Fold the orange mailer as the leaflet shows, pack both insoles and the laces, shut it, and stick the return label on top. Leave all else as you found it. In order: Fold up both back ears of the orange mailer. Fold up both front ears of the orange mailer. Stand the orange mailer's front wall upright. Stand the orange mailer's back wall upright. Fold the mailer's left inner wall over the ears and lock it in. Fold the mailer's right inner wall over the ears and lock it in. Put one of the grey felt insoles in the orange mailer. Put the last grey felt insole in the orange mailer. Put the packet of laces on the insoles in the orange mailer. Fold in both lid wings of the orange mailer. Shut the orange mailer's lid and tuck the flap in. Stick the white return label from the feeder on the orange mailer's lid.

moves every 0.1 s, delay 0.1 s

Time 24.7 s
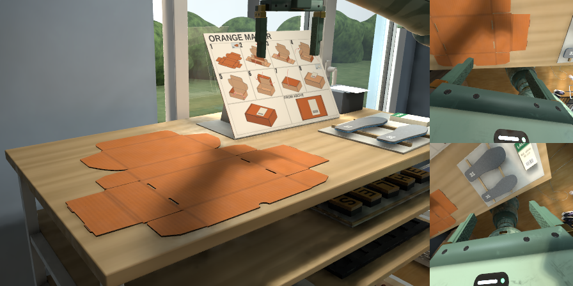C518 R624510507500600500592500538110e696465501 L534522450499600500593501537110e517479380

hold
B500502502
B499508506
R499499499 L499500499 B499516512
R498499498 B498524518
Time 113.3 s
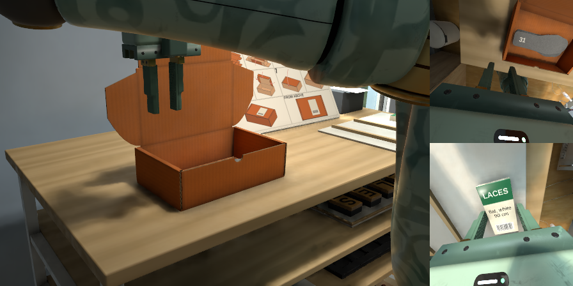C518 R645578542500600500572500569062e669507476 L478538402499600500578501562030e463492332

hold
R500500500500500500497
hold
R500499499500500500497
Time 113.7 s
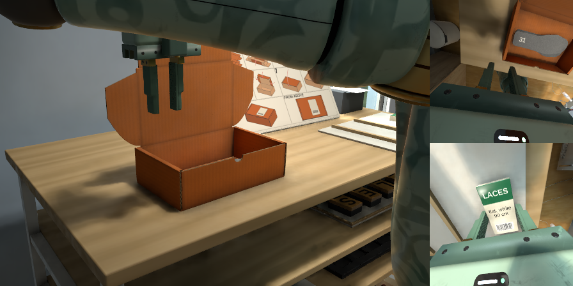C518 R645578542500600500572500569056e669507476 L478538402499600500578501562030e463492332

hold
R500499500500500500497
hold
hold
hold
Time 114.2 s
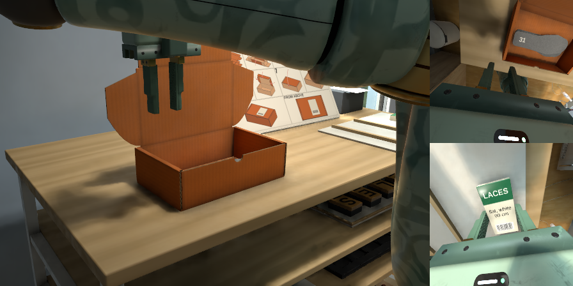C518 R645578542500600499572500569054e669507476 L478538402499600500578501562030e463492332

R498478497
R492459492500498500500
R476463477500492500500
R460476462500487500500
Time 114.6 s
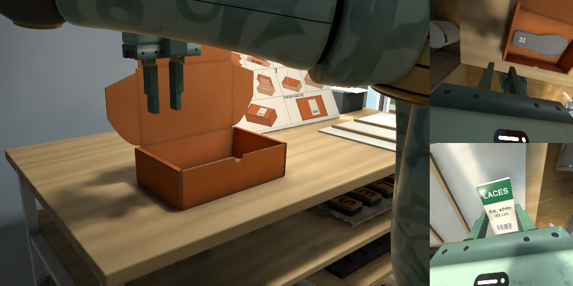C518 R642567540500600500570500571054e671505475 L478538402499600500578501562030e463492332

R453485456500485500500
R452488455499485500500
R452488455499485500500
R451488455499485501500
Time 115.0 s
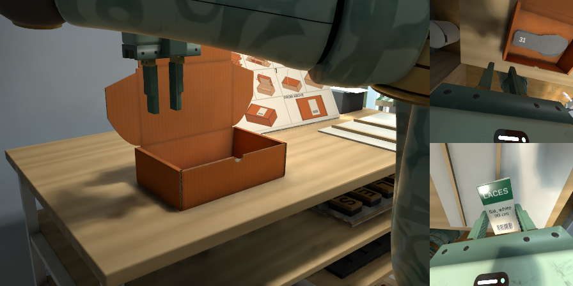C518 R622561521501600500553499585054e676504472 L478538402499600500578501562030e463492332

R451489455499485501500e487492509 Le499500500
R451489455499485500500
R450489455499485500500
R448490455499485501500
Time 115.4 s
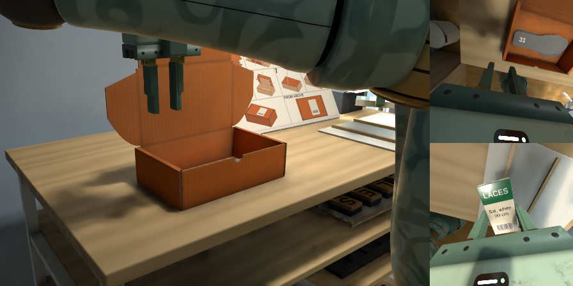C518 R598555499501600501529499596054e667500477 L478538402499600500578501562030e463492332

R447491456499486501500
R448492457499486500500
R448492458499486500500
R448492457499486501500
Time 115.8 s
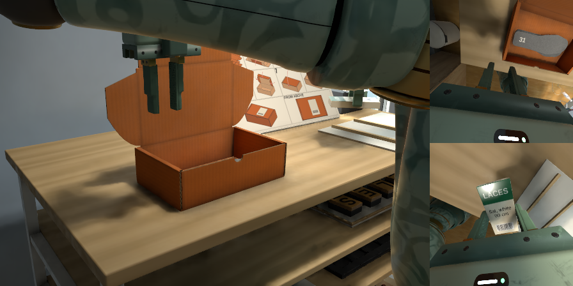C518 R575552480501600500508500600054e647495484 L478538402499600500578501562030e463492332

R447492457499486501500
R446494458499485500500
R444498462500484500500
R443501465500484501500
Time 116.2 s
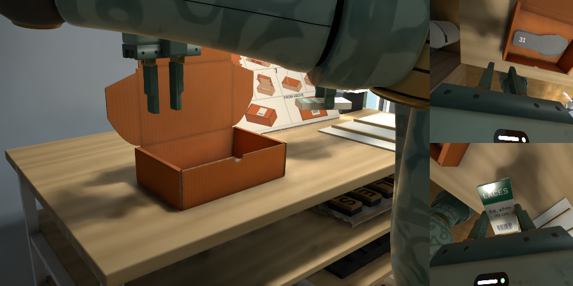C518 R555549464501600500489500599054e627491486 L478538402499600500578501562030e463492332

R442503467499484501500
R441504468499484501500
R441505468500484502500
R441505468500483502500
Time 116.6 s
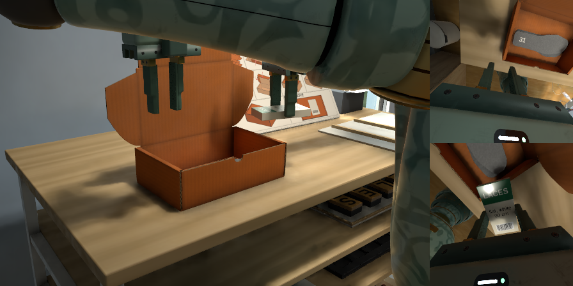C518 R530551450501600500465501594054e599492480 L478538402499600500578501562030e463492332

R441505469500483501500
R443505469500484501500
R453504474500487502500
R465503480500491502500
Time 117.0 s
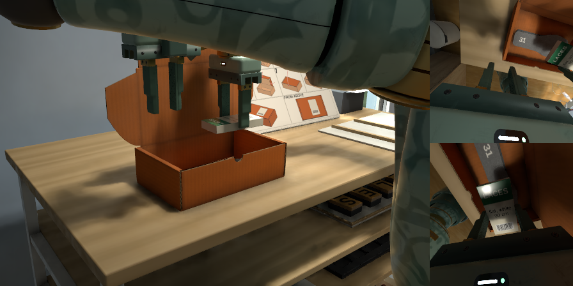C518 R503554435501600500442501581054e571498460 L478538402499600500578501562030e463492332

R481501489500495501500
hold
hold
hold
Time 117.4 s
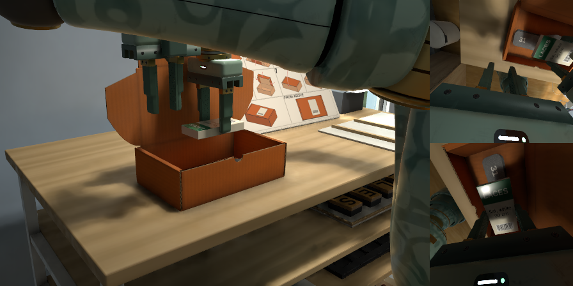C518 R498554433501600499438501579054e567499455 L478538402499600500578501562030e463492332

R500519499
R500538499
R500541500
R501535500500500501500
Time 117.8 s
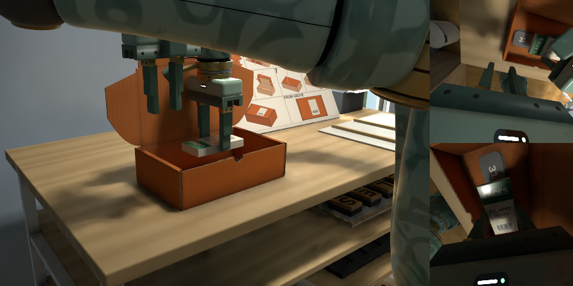C518 R498567433501600499438501579054e567507455 L478538402499600500578501562030e463492332

R501524499
R501513499
R501506499
R500501500500500500516
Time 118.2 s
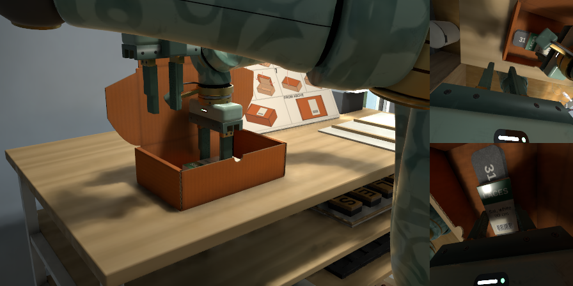C518 R498574432500600499438500579054e567512455 L478538402499600500578501562030e463492332

R500499500
hold
hold
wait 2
R501477499 L484500503501517500510
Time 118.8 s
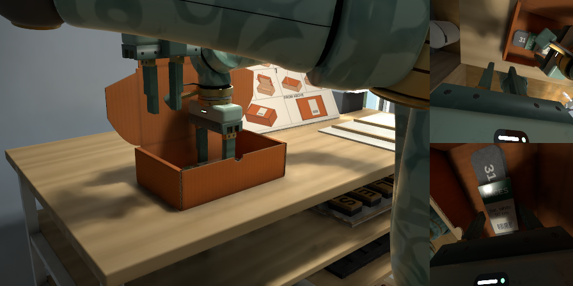C518 R498574433500600499438501579070e567512455 L478538402499600500578501562030e463492332

R504456500500500500497 L466500506502534499500
R515450506 L458499507503540499500
R530453514499500500497 L457499509503541500500
R545464522 L458498512503542501500
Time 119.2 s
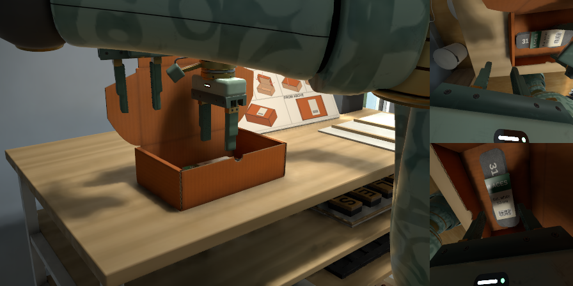C518 R501559433500600500438500579067e569503459 L466538404502600502597498526040e463498332

R553477528499500501497 L460497514504542501500
R554483532498500501500 L468499515504542500500
R551484537498500501497 L477501517503541501500
R544487545498500501500 L483502519503541501500
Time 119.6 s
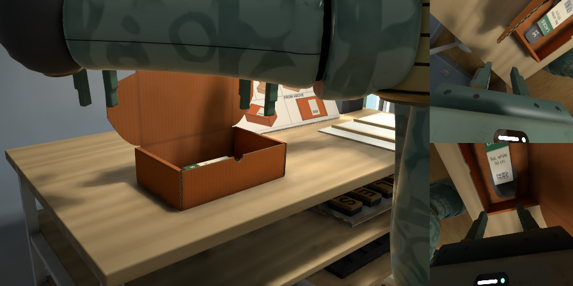C518 R524547447497600498438500579058e596495479 L448538410505600505590497456040e464505342

R533488553497500502497 L488502519503538501500
R511488556 L493501512502523501500
R491488553499500501497 L498500504501508501500
R480489540
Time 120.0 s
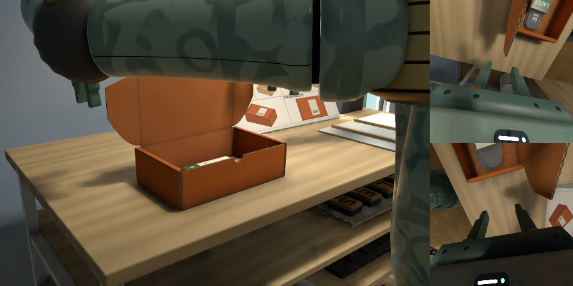C518 R533541471494600494438501579052e607495483 L443539417507600504562499422040e466507350

R478492527500500500497
R486496514
R495499504501500500497
hold
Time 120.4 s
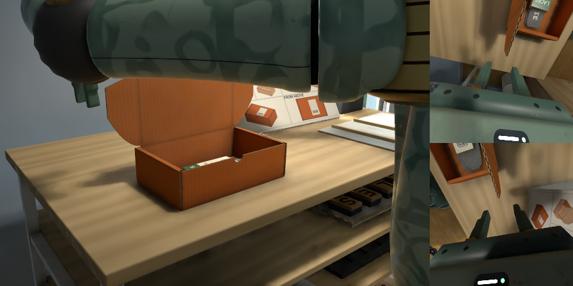C518 R526539480494600493438502578049e601495481 L443539416507600505562500421040e466507350

R501499500501500500497
hold
R500500500500501500497
hold
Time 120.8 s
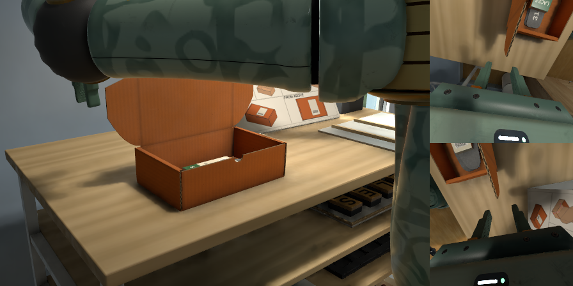C518 R526539481494600494438501578043e601495481 L443539416507600505562500421040e466507350

L500498499
R501499499
L501499499
hold
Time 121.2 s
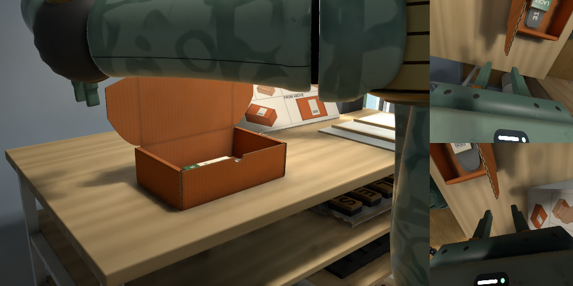C518 R526539481494600494439501579040e601495481 L443539416507600505562500421040e466507350

hold
R500500500 L500500500
Re500499499 L500501500e502500501
Re500497498 Le503499501
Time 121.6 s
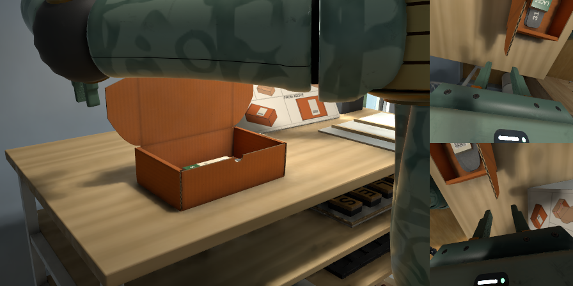C518 R526539481494600494439501579040e601495481 L443539416507600505562500421040e466507350

R500500499e501496497 Le504496501
Re501495497 Le505495500
Re501494496 Le506493500
R501501500e501493495 Le507493500
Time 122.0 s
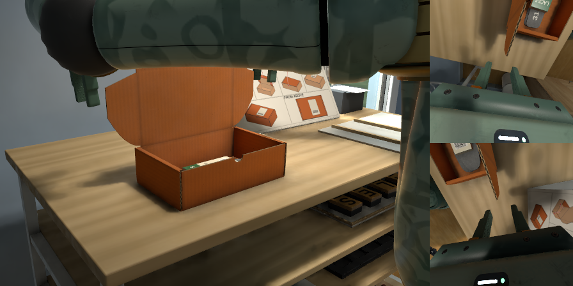C518 R526539481494600494439501579040e601493480 L443539416507600505562499421040e467505350

Re501492495 Le507492500
Re501492495 Le507491500
Re501492495 Le507490500
Re501492495 Le507490501
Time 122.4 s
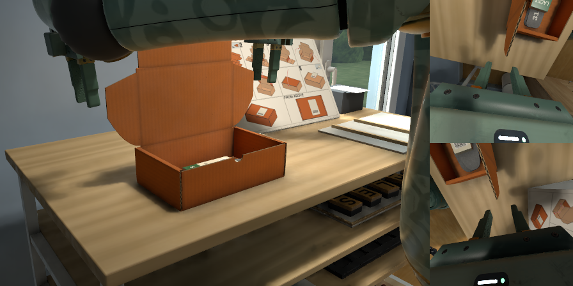C518 R526539481494600494439501579040e601489477 L443539416507600505562499421040e471500351

R501499499e501492495 Le507490501
Re500493495 L501499500e506491501
Re500494496 Le505492500
R500499500e500495497 L500499500e503494500
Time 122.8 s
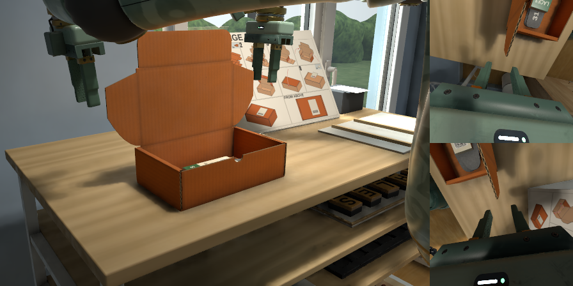C518 R526539481494600494439501579040e601485475 L443539416507600505562499421040e474496351

R500498500e500496498 L500498500e502495500
hold
hold
hold
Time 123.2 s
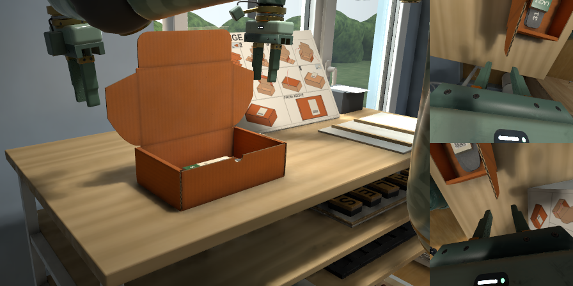C518 R526539481494600494439501579040e601485474 L443539416507600505562499421040e475495351

hold
R492498494500499501500 L509499506
R484498488 L517499512
R481499486 L520499514
R482498487501499500500 L519499512
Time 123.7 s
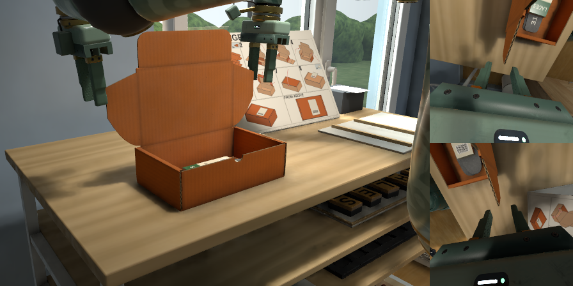C518 R522538478493600494438501578040e598485473 L447539419507600505562499421040e475495352

R489498491 L512499507
L504499502
hold
R501499500500500501460 L501499500500499500460
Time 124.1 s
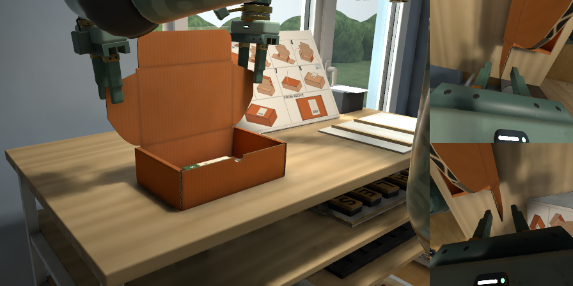C518 R517538474493600494437500578040e593484470 L452539423507600505562499421040e476495354

hold
L500499499500500500500
hold
hold
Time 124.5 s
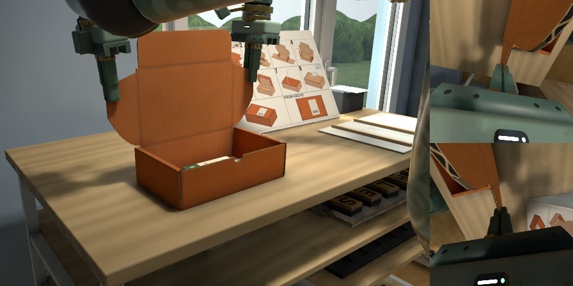C518 R517538474493600494437500578002e594484470 L452539423507600505562499422002e476495354

hold
R504500494500516500500 L505499495500485500500
R507500488500531500500 L510499490500469500500
R506500485500536500500 L513499490500464500500
R504499485499537500500 L514499492499464499500
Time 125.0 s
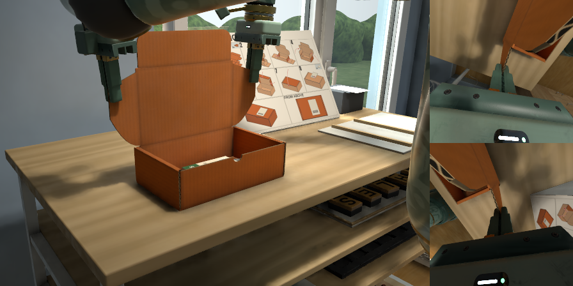C518 R519538472491600496457500590002e596483471 L454539421505600507578500438002e474496349

R502499485499537499500 L515500495499463499500
R500500485499536500500 L515500496500463499500
R499500484501536501500 L516500496501464500500
R498501483502536502500 L517501497503464501500
